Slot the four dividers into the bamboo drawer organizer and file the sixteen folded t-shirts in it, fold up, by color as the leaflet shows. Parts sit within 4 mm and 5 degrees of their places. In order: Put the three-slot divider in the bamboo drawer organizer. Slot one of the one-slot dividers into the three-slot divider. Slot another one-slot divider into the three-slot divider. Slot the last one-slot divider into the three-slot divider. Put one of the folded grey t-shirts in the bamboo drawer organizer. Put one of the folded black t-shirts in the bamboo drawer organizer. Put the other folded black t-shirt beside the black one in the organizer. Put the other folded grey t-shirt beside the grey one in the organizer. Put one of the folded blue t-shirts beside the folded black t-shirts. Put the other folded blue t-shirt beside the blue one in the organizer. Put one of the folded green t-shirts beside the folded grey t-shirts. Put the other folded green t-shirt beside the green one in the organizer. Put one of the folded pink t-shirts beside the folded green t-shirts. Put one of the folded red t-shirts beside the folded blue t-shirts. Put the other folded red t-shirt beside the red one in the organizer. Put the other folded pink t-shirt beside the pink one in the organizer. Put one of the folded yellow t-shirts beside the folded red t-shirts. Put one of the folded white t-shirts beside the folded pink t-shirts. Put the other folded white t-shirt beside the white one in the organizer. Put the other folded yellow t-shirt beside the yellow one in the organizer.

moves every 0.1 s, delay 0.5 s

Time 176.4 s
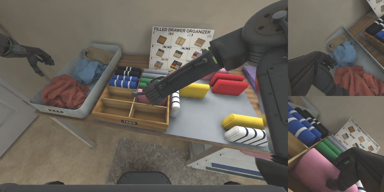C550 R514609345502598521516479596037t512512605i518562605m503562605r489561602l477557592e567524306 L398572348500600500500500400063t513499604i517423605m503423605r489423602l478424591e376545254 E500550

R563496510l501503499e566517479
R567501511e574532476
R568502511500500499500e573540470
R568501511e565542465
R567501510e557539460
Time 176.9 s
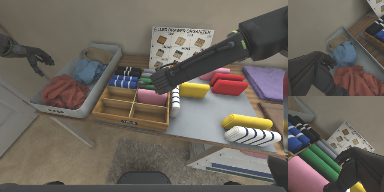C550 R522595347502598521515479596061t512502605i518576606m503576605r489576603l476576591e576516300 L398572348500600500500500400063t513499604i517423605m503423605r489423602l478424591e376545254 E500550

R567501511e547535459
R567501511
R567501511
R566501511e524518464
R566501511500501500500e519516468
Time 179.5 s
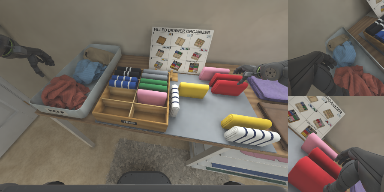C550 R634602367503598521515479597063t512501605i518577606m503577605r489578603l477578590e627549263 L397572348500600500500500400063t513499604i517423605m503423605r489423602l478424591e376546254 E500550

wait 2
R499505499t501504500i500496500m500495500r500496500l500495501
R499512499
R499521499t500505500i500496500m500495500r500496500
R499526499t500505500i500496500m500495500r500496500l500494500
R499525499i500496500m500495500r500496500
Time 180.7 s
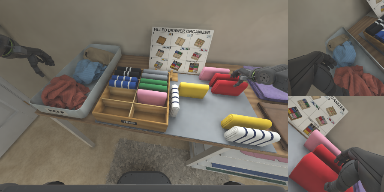C550 R633609367503598521515479597051t513507605i518571605m503570605r489572603l477570592e627551264 L397572348500600500500500400063t513499604i517423605m503423605r489423602l478424591e376546254 E500550

Rt500504500i500495500m500495500r500494500l500495500
Rt500504500i500494500m500501500r500494500l500495500
Rt500500499i500497500m500501500r500494500l500495500
Rt500506499i500498499m500499499r500498499l500499500
Rt501512498i500496499m500496499r501497499
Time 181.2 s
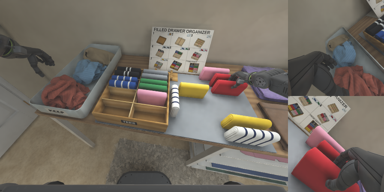C550 R634613367503598521515479597038t513513605i518564606m503563605r489565603l477563592e626552265 L398572348500600500500500400063t513499604i517423605m503423605r489423602l478424591e376546254 E500550

Rt501517497i500494498m500495499
Rt501515498r500498499
Ri499493499l499499500
hold
R500499499
R500492499
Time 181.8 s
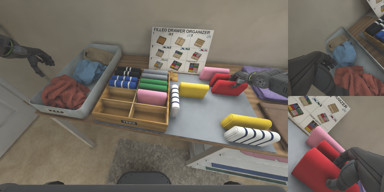C550 R634613367503598521515479597034t513514604i518561605m503561605r489560602l477557592e626552265 L397572348500600500500500400063t513499604i517423605m503423605r489423602l478424591e376546254 E500550

R500481499500501500500
R499464499
R499449499
R499440499
R497437499e500483495
R484443497
R467454496
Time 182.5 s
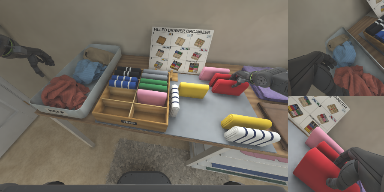C550 R633611367503598520515479597033t513515605i517561606m503561605r489560602l476557592e626551264 L397572348500600500500500400063t513499604i517423605m503423605r489423602l478424591e376546254 E500550

R450472495
R440487494t499514497i500492498m500495499r501499500
R434497494
R432500493e494490512
R432501493e491486517
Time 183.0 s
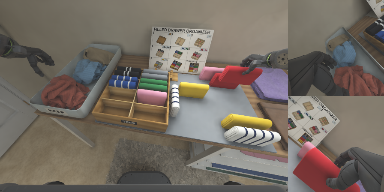C550 R632585367503598521516479597033t513515605i517561606m503561605r489560602l476557592e627545261 L397572348500600500500500400063t513499604i517423605m503423605r489423602l478424591e376545254 E500550

R433501493
R433501493
R433501494
R432500494
R433500493e475482533
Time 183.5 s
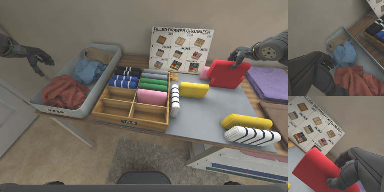C550 R606578365504598521516479596033t512515604i517560605m503561605r490561602l476557592e627542262 L397572348500600500500500400063t513499604i517423605m503423605r489423602l478424591e376545254 E500550

R433500493
R433500493
R433500493
R433501493e456479535
R433500493501500501500e448469531
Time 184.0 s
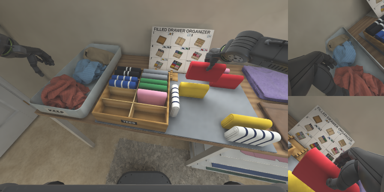C550 R577578363504598520516479597033t512515604i517560605m503561605r490561602l476557592e621537273 L398572348500600500500500400063t513499604i517423605m503423605r489423602l478424591e376545254 E500550

R434500493e442463526
R434500492e437464521
R434500493500500500500e436472519
R434500493e433475514
R435500493e434483512
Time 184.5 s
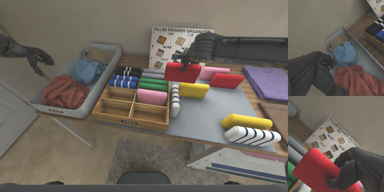C550 R547578360504598520516480597033t512515604i517560605m503561605r490561602l476557592e606530289 L398572348500600500500500400063t513499604i517423605m503423605r489423602l478424591e376545254 E500550

R435500493e437492510
R434500493e440501509
R434500492e442509508
R435500492e444515507
R437500493e449525508
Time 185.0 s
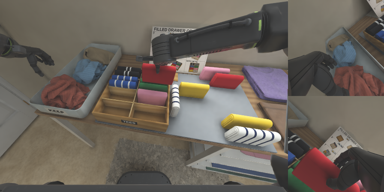C550 R517578358504598520516479596033t512515604i517560605m503561605r490561602l476557592e578516299 L398572348500600500500500400063t513499604i517423605m503423605r489423602l478424591e376545254 E500550

R442502493e452528506
R458508495
R476513497
R491512498
hold
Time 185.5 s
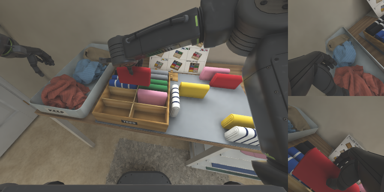C550 R487578355504598520517479596033t512515604i517560605m503561605r490561602l476557592e551517303 L398572348500600500500500400063t513499604i517423605m503423605r489423602l478424591e376545254 E500550

hold
hold
hold
hold
hold
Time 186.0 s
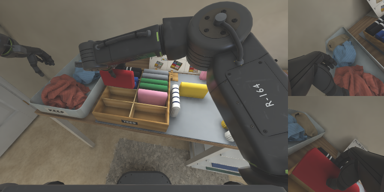C550 R470582353504598520516479596033t512515604i517560605m503561605r490561602l476557592e537526305 L398572348500600500500500400063t513499604i517423605m503423605r489423602l478424591e377545254 E500550

R503500499
Rt501514497i501493499m501495498r499499500
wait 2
R501506497501500500500
R501513495502500500500
R500525494
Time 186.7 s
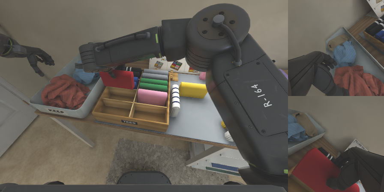C550 R469582353503598521516479596033t512515604i517560605m503561605r490561602l476557592e537526305 L398572348500600500500500400063t513499604i517423605m503423605r489423602l478424591e377545254 E500550

R500533494502500500500
R501541496e495526507
R501543499501500500500e497533508
R502543501e498533507
R502540502e498531505
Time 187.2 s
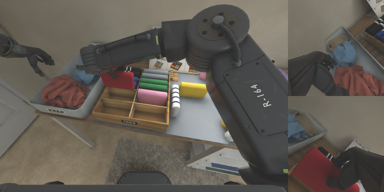C550 R470584353503598521516478596033t513515604i518560606m504561605r489561602l476557592e537527305 L398572348500600500500500400063t513499604i517423605m503423605r489423602l478424591e376545254 E500550

R501531501e498524503
R501521500e499518502
R501511499
hold
hold
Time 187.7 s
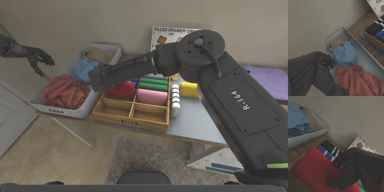C550 R470601352504597523516477596033t513515604i518560606m504561605r489561602l476557592e535539308 L398572348500600500500500400063t513499604i517423605m503423605r489423602l478424591e376545254 E500550

hold
Rt500510499i499495499m500496499
R501499498t500504500i500498500m500499500
R501497498t500499500i500501500m500501500r500501500l500501500
R501493498t500499500m500502500r500502500l500502500
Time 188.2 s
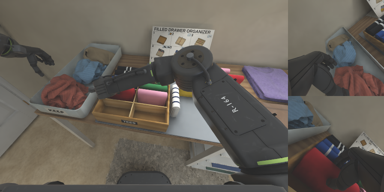C550 R470610353504597523516476596033t513515604i518560606m504561605r489561602l476557592e535546309 L398572347500600500500500400063t513499604i517423605m503423605r489423602l478424591e377545254 E500550

R501486498t500499500i500502500m500502500r500503500l500503500e499485498
R502479498t500498500i500503500m500503500r500503500l500503500e501478497
R508468500t500495500i500507500m500506500r500507500l500509500e508470497
R519462502t500490500i500512500m500511500r500511500l500514500e519469499
R537470506t500490500i500513500m500512500r501513500l500515500e535471501
R553484508501500500500l500512498e543469499
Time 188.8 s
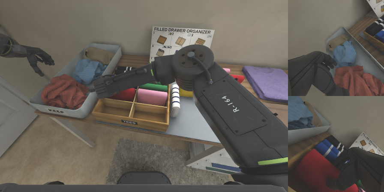C550 R470608353504597523516477596036t513513605i518562606m504562605r489562602l477558592e535546309 L398572348500600500500500400063t513499604i517423605m503423605r489423602l478424591e377545254 E500550

R564496511e547469496
R567499511i499501500l501502499e550476495
R567501510500501499500l501500500e553485494
R567501510l501499501e555492493
R567501510501501499500l500499501e554494490
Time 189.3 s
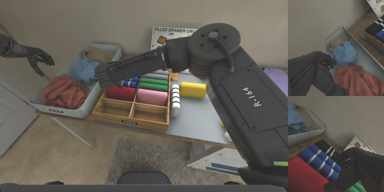C550 R478596354503597524516476596059t513504605i518575606m503574605r489575603l476575592e542534309 L398572348500600500500500400063t513499604i517423605m503423605r489423602l478424591e377545254 E500550

R567501511l499500500
R567501511
R567501510
R567501510l500501500
R566501510501500499500e555517476
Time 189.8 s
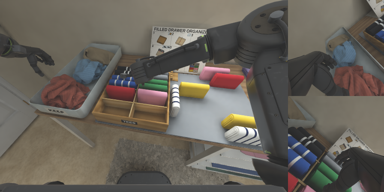C550 R507595359504597525516475595063t513501605i517577606m503577605r490578602l477578590e564526307 L398572348500600500500500400063t513499604i517423605m503423605r489423602l478424591e376545254 E500550

R567500511e553521473
R567501510e550525471
R567501510501501500500e544521469
R567501510
R567501510502501500500
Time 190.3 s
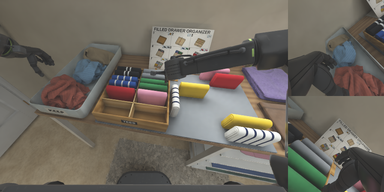C550 R536595364504597526516474595063t513501605i517577606m503577605r490578602l476579590e589527299 L398572348500600500500500400063t513499604i517423605m503423605r489423602l478424591e376545254 E500550

R566500510e528517471
R566501510e524515472
R567501510e518511477
R567501510501501499500e513505481
R566500510e511506483
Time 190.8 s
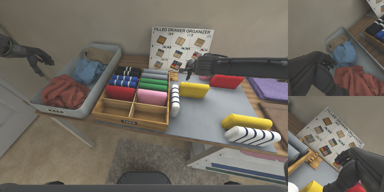C550 R565595369504596527517473595063t513501605i517577606m504577605r490578602l477579590e610536286 L398572348500600500500500400063t513499604i517423605m503423605r489423602l478424591e376545254 E500550

R566500510502501499500e509509486
R566500510
R566501510
R565501510
R561504510502500500500
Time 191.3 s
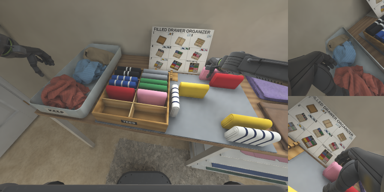C550 R595595374505596528517472594063t513501605i517577606m504577605r490578602l477579590e621542275 L398572348500600500500500400063t513499604i517423605m503423605r489423602l478424591e376545254 E500550

R555509509
R539515506
R521519503
R507515501
R501508500
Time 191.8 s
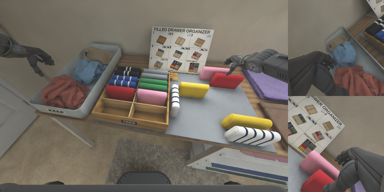C550 R624595379505596529517470594063t513501605i517577606m504577605r490578602l477579590e623545271 L397572348500600500500500400063t513499604i517423605m503423605r489423602l478424591e376545254 E500550

hold
hold
hold
hold
hold
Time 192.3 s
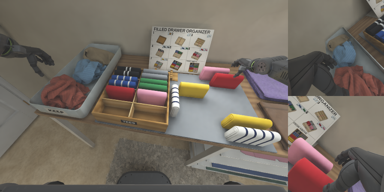C550 R637601382505595531517469594063t513501605i517577606m504577605r490578602l477579590e621549275 L397572348500600500500500400063t513499604i517423605m503423605r489423602l478424591e376545254 E500550

R498500499
R497500499
hold
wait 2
R500506499t500502500i500499500m500497500r500498500l500498501
R500512499t500504500i500497500m500495500r500496500l500495501
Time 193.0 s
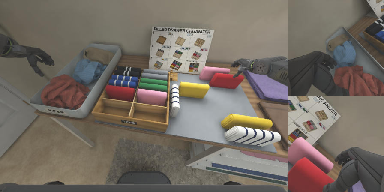C550 R637601382505595531517469593063t513501605i517577606m504577605r490578602l477579590e621550275 L397572348500600500500500400063t513499604i517423605m503423605r489423602l478424591e376545254 E500550

R500521499t500504500m500495500
R499526499t500504500i500497500m500495500r500496500l500495500
R499524499t500504500i500497500m500495500r500496500l500495500
R499519499t500504500i500497500m500495500r500496500l500494500
R500511499t500504500i500497500m500495500r500495500l500494500
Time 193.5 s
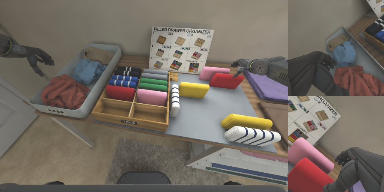C550 R636602382505595531517469593061t513502605i517577606m504575605r490577602l477578591e621550275 L398572348500600500500500400063t513499604i517423605m503423605r489423602l478424591e376545254 E500550

R500505499t500504500i500497500m500495500r500495500l500494500
Rt500504500i500496500m500495500r500495500l500494500
Rt500504500m500495500r500495500l500494500
Rt500504500i500496500m500495500r500495500l500495500
Rt500504500i500495500m499500500r500495500l500495500
